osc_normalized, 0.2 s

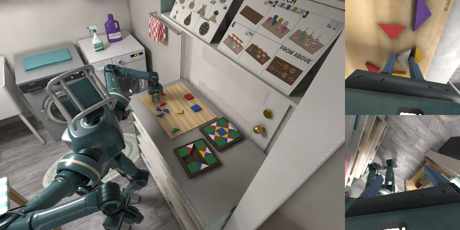R 307 -370 313, 0 0 -100, 0 -100 0, 110. L 170 599 32, -1 -1 -100, -84 -54 1, 35. Base. Camera 527 -572 1099, -13 69 -72, 98 19 0

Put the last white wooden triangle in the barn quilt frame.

[0.000, 0.000, 0.000, 0.000, 0.000, 0.000, -1.00, 0.000, 0.001, -0.002, 0.001, 0.001, 0.000, 0.51, 0.000, 0.000, 0.000]
